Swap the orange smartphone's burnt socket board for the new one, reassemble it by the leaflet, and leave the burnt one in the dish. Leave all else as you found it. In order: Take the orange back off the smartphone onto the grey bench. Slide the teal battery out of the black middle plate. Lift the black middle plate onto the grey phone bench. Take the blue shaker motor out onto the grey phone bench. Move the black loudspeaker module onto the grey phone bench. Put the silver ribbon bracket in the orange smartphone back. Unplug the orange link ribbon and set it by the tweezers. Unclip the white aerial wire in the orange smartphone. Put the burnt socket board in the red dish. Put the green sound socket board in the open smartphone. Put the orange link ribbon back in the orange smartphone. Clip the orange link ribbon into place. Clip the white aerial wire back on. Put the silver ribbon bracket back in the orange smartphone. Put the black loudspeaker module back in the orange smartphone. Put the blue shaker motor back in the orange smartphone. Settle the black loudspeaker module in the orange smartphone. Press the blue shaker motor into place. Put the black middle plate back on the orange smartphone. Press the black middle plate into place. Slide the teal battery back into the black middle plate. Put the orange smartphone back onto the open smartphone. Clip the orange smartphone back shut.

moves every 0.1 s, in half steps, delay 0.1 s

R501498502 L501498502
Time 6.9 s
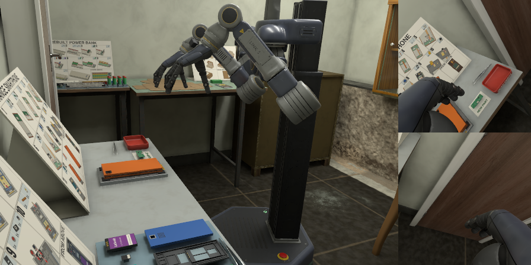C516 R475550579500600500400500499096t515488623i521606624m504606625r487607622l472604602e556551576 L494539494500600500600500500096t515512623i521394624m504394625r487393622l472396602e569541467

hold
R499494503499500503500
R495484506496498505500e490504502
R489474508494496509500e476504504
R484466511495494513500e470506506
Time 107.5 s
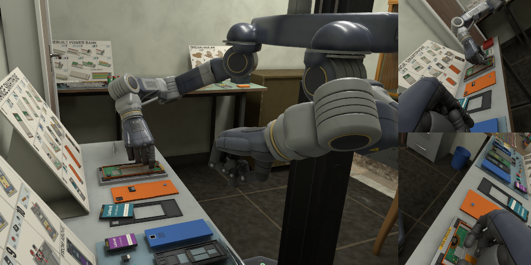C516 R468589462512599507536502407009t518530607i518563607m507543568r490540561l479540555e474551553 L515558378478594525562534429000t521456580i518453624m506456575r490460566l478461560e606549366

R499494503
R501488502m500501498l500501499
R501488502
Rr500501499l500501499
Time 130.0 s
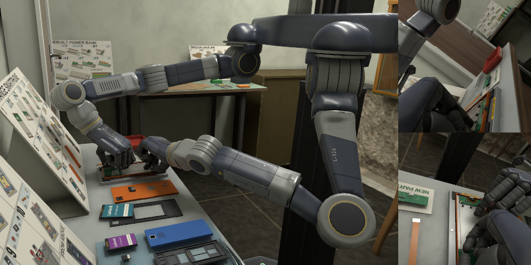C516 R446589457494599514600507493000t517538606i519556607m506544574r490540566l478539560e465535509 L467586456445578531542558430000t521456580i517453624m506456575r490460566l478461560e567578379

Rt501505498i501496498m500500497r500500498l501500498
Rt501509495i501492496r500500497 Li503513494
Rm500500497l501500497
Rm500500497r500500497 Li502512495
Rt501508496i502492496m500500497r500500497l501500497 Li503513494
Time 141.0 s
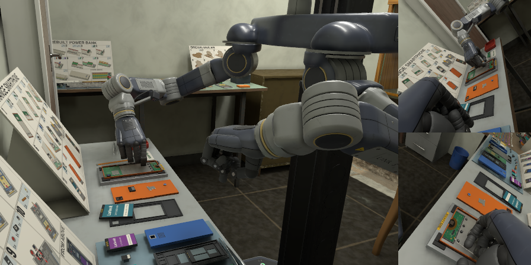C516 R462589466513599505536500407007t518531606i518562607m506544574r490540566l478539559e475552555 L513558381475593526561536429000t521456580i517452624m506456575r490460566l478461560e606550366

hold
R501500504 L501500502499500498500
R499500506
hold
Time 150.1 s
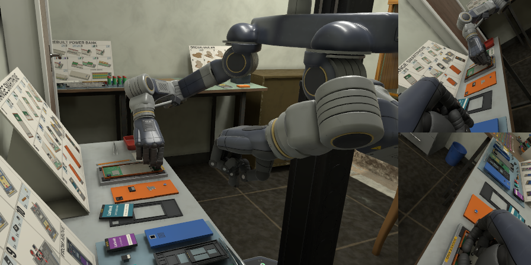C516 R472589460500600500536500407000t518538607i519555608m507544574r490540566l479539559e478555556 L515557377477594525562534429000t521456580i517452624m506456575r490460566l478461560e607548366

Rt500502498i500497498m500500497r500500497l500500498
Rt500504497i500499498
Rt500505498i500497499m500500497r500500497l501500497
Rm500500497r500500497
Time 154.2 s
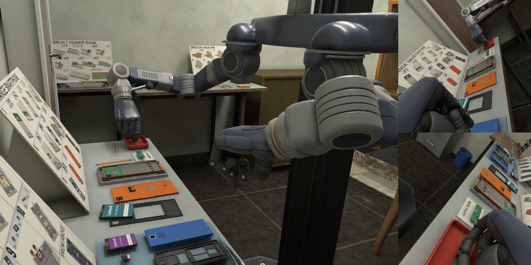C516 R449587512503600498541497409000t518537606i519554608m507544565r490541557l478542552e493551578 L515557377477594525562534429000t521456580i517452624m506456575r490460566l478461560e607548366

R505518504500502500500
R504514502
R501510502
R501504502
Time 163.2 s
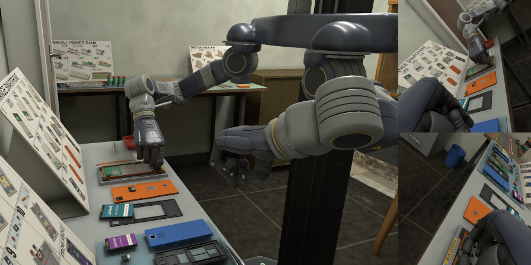C516 R472589460500600498536498407000t518537606i519554607m506545566r490541559l479541554e478556556 L515557377477594525562534429000t521456580i517452624m506456575r490460566l478461560e607548366

R501500504
hold
Rt500502500i500497499
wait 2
Rt500501500i500498499
Rt500500499i500500499
Rt500498500i500502500
Rt500497500
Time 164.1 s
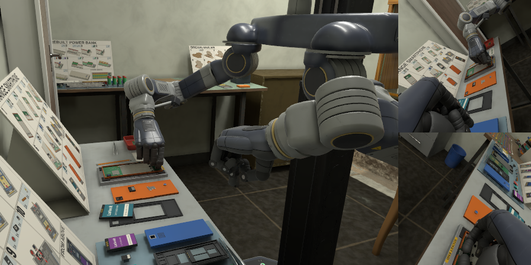C516 R472589460500600499536499407000t517537606i519554607m506545566r490541559l479541554e479556557 L515557377477594525562534429000t521456580i517452624m506456575r490460566l478461560e607548366

Rt500499500
hold
R501498502
Ri499501500
R501494502
R501492502i499502500m500500502r500500502l500500502
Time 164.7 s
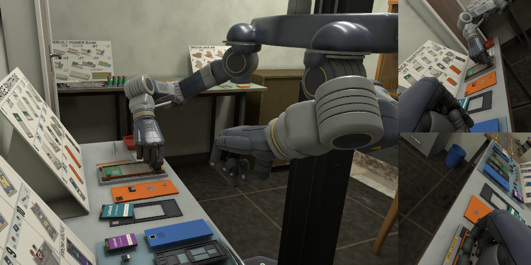C516 R472589460501600499536499407000t517536606i519556607m506545566r490541559l479541554e479556557 L515557377477594525562534429000t521456580i517452624m506456575r490460566l478461560e607548366

R501490502i500502500l500500503
R501488502m500498505l501498505
R501488502r500500502l501498503
Rm500500505r500500502l501499503
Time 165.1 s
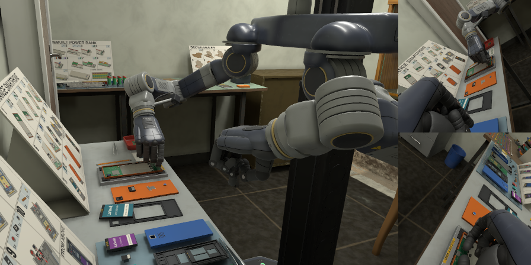C516 R472587461500600499536499407000t517536606i518558607m506544569r490541561l478541556e478555557 L515557377477594525562534429000t521456580i517452624m506456575r490460566l478461560e607548366

Rm500500502r500500502
Rm500500502r500500502l500500501
Rm500500501r500500502
R497496502t500498501i499502501
R487488506m500501501
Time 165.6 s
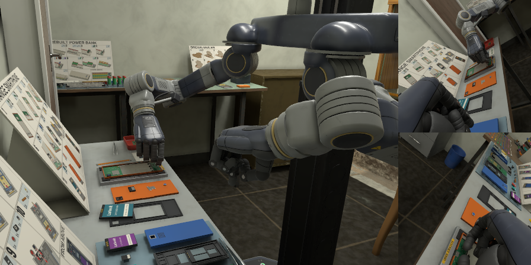C516 R472587460500600499537498407000t517536606i519558607m506543573r490541564l479539559e478555557 L515557377477594525562534429000t521456580i517452624m506456575r490460566l478461560e607548366

R473486514501498497500i500501500r500499501
R458490520504496495500
R439494525505496494500r500499501e483476493
R426498530506494491500e481476486
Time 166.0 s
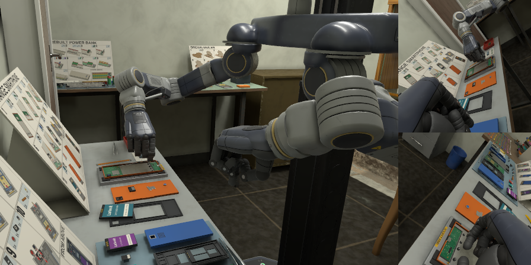C516 R465584464503600500538499408003t517534607i518560608m507544574r490540566l479539559e476553556 L515557377477594525562534429000t521456580i517452624m506456575r490460566l478461560e607548366

R416500534506494491500e478474479
R413500536506492491500e475468474
R422504532504494492500
R439514525504496495500
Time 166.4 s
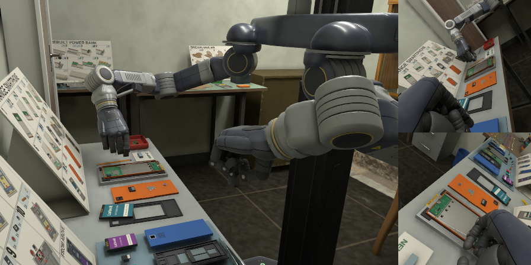C516 R446584471510599505543500410003t517534607i518560608m507544574r490540566l479539559e472547552 L515557377477594525562534429000t521456580i517452624m506456575r490460566l478461560e607548366

R463522516503496498500
R484522509
R495518503
R499508503
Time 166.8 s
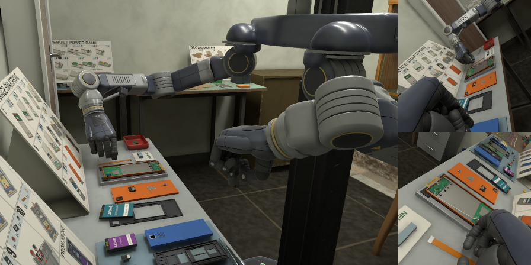C516 R439589474512599507545500411003t517534607i518560608m507544574r490540566l479539559e469545548 L515557377477594525562534429000t521456580i517452624m506456575r490460566l478461560e607548366

hold
hold
R504506499500494500500
R506510498500486500500
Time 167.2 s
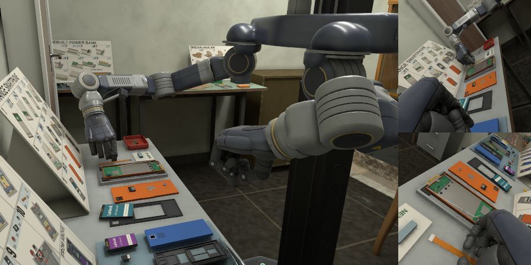C516 R439590474512599507545501411003t517534607i518560608m507544574r490540566l479539559e470546548 L515557377477594525562534429000t521456580i517452624m506456575r490460566l478461560e607548366

R506512498500488500500
R504510499
R503508501
R501504502
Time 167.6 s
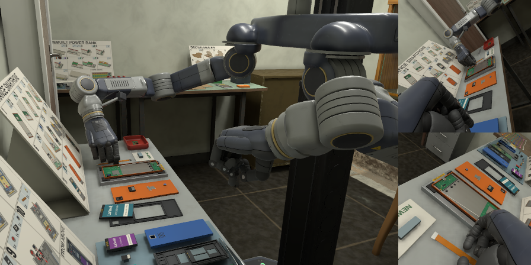C516 R440592473512599508551501414003t517534607i518560608m507544574r490540566l479539559e469547545 L515557377477594525562534429000t521456580i517452624m506456575r490460566l478461560e607548366

hold
R501500502
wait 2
Rt500504500i500495500
hold
Rt500504500
Ri501495500
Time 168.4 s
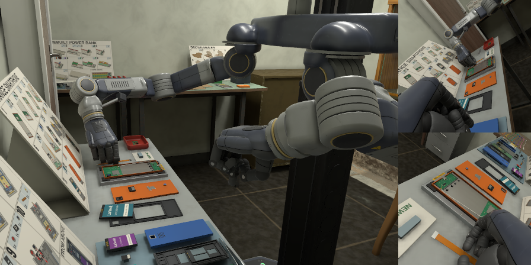C516 R440593473512599508551501414000t517535606i518558608m507544574r490540566l479539559e469547545 L515557377477594525562534429000t521456580i517452624m506456575r490460566l478461560e607548366

Rt500499499i500499499
Rt501501498i501497498m500500497r500501498l500500498
R501500502r500500497l501500497
R501494502t500504499i500496499m500500497
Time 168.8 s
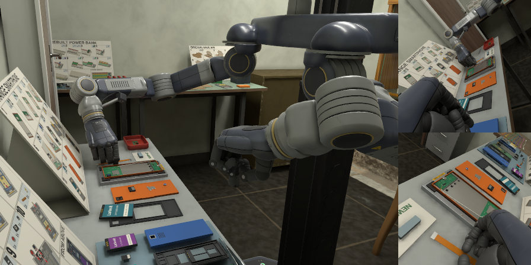C516 R440593473512599508551501414000t518536606i519555608m507544574r490540566l479539559e469547545 L515557377477594525562534429000t521456580i517452624m506456575r490460566l478461560e607548366

R501488502t500504499i500497499m500500497r500500497l501501497
R501486502m500500497r500500497
R501488502m500500497l500500498
Rm500500497r500501497l500500498
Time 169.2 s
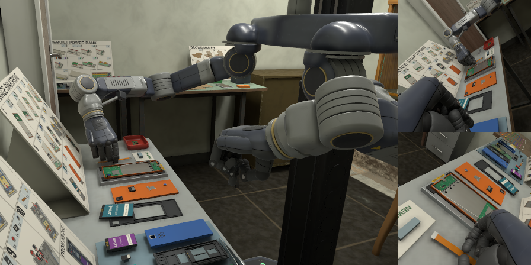C516 R440591473512599508551501414000t518536607i519555608m507544570r490540562l479540555e469546545 L515557377477594525562534429000t521456580i517452624m506456575r490460566l478461560e607548366

hold
Rm500500497l500501499
hold
R503492501
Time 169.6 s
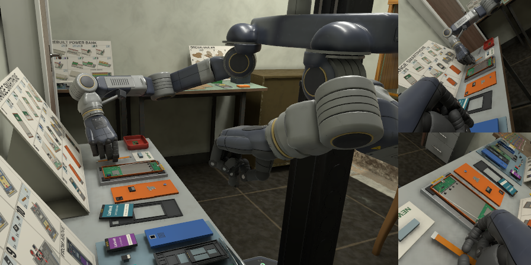C516 R440590473512599508551501414000t518536607i519555608m507544566r490541559l479540553e469546545 L515557377477594525562534429000t521456580i517452624m506456575r490460566l478461560e607548366

R503482501
R509472496e495484503
R522466487501502502500
R538472474499506503500
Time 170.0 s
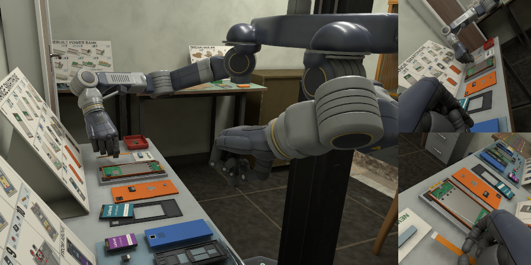C516 R441586472511599508551501414000t518536607i519555608m507544565r490541559l478541553e468544546 L515557377477594525562534429000t521456580i517452624m506456575r490460566l478461560e607548366

R552484459497510502500
R560496453497510502500
R561502455497510502500e507514503
R548510464497510502500
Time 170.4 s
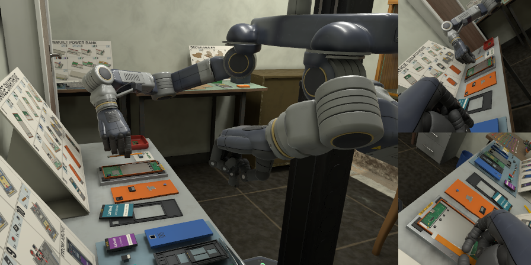C516 R452583463510599506545501411000t518537607i519555608m507544565r490541559l478541553e469546547 L515557377477594525562534429000t521456580i517452624m506456575r490460566l478461560e607548366

R531518478
R518520490
R508518497498500501500
R501512502
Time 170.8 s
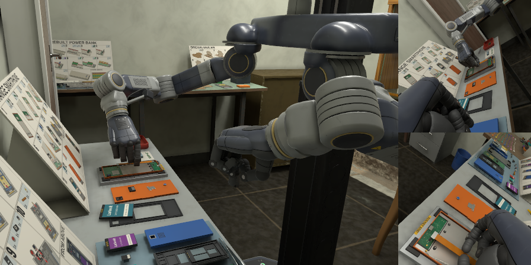C516 R458587458509599504542500409000t518537607i519555608m507544565r490541559l478541553e471549547 L515557377477594525562534429000t521456580i517452624m506456575r490460566l478461560e607548366

R499504503
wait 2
R502500503
R501502504
hold
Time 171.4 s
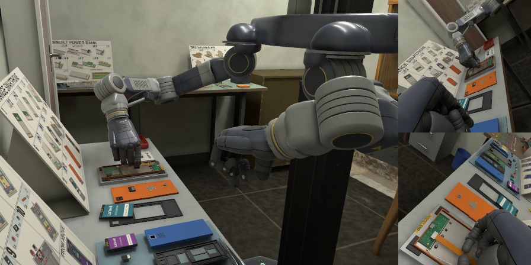C516 R458588458509600504542500409000t518537607i519555608m507544565r490541559l478541553e471550547 L515557377477594525562534429000t521456580i517452624m506456575r490460566l478461560e607548366

R501502502
R501502502
hold
hold
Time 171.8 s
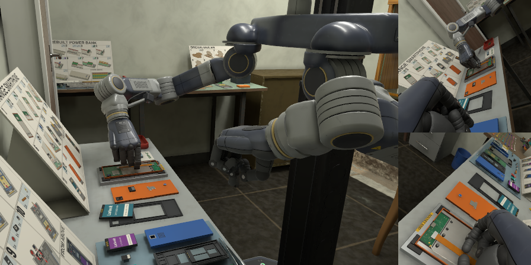C516 R458589458509600504542500409000t518537607i519555608m507544565r490541559l478541553e471550547 L515557377477594525562534429000t521456580i517452624m506456575r490460566l478461560e607548366

Rt500502499i500498499
Rt500499500i500499500
Rt500498500i500502500
Rt500497500i500503500
Rt500497500
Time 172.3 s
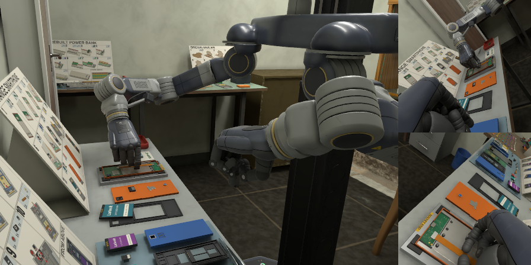C516 R458589458509600504542500409000t518536606i519555608m507544565r490541559l478541553e471550547 L515557377477594525562534429000t521456580i517452624m506456575r490460566l478461560e607548366

hold
hold
R501498502t500498501
R501494502t500497501
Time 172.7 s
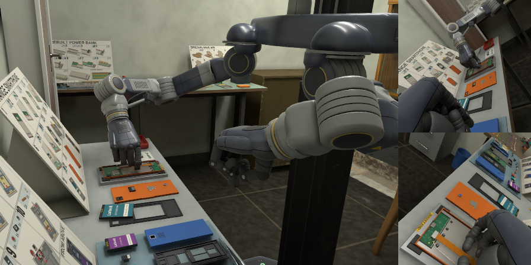C516 R458589458509600504542500409001t518534606i519558608m507544565r490541559l478541553e471550547 L515557377477594525562534429000t521456580i517452624m506456575r490460566l478461560e607548366

R501490502
R501486502t500501500i499502500m500500502r500500502l500500501
R501486502m500499505r500499504l500500503
R502488503m500500506r500499504
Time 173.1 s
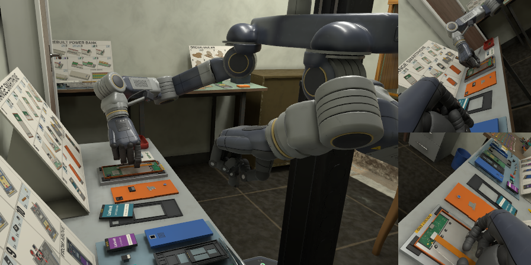C516 R458587458509600504541500409004t518532607i519558608m507544565r490541559l478541553e471550547 L515557377477594525562534429000t521456580i517452624m506456575r490460566l478461560e607548366

Rm500500506r500499505l500500503
Rt500501500m499500505r500500502
Rm499500502r500500502l500500502
Rm500500502r500500502
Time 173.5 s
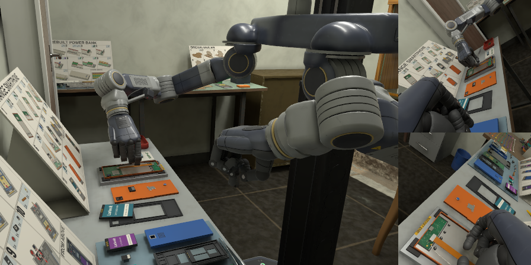C516 R458586458509600504542500409003t518534606i518560608m507543572r490540564l478541557e471549547 L515557377477594525562534429000t521456580i517452624m506456575r490460566l478461560e607548366

R501492502t499491500i499508499
R501476502t499484500i498517499l501498502
R501466502500506500500t497480507i497524509
R501464502501520502500t498481514i498526518l500499501e499482516
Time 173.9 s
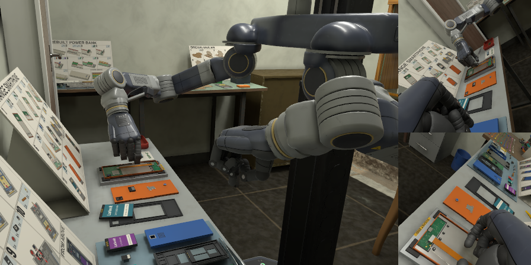C516 R458585458509600504542500409008t517531607i518563608m507543574r490540566l478541558e470548547 L515557377477594525562534429000t521456580i517452624m506456575r490460566l478461560e607548366

R502470503499538503500t501479516e504484531
R503482505501554504500t501485511
R503490505502562503500i500502501
R502494503501564504500t499497501l501500500
